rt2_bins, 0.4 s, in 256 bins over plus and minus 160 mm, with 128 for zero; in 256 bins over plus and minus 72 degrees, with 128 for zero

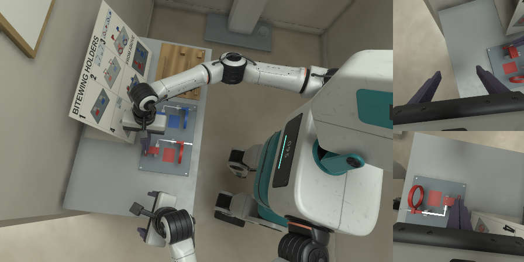R 546 72 79, -7 33 -94, 98 22 0, 1. L 455 277 136, 34 3 -94, 8 -100 0, 98. Base. Camera 406 229 960, -2 -30 -95, -94 -32 11

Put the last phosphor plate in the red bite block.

0 128 127 126 128 128 128 255 128 128 128 128 128 128 59 128 128 128
